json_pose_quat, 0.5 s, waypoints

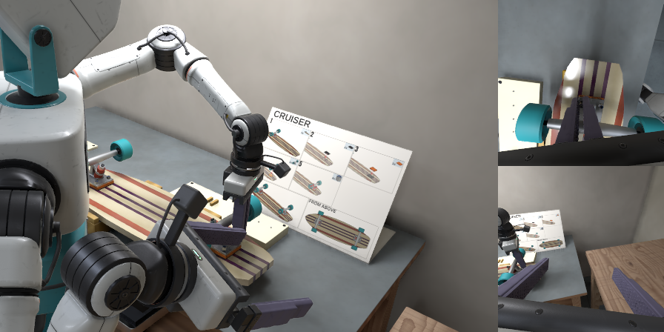R 365 -339 334, 81 41 -43, 36 -91 -19, 128. L 465 68 103, -1 1 -100, -61 -79 0, 9. Base. Camera 151 -827 748, 30 84 -44, 95 -30 8
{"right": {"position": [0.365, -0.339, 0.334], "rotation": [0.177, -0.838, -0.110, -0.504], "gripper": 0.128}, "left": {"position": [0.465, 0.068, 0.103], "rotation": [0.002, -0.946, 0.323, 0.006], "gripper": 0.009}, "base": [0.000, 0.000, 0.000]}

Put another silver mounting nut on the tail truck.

{"right": {"position": [0.365, -0.339, 0.333]}, "left": {"position": [0.465, 0.067, 0.097], "rotation": [0.002, -0.947, 0.320, 0.006], "gripper": 0.024}}
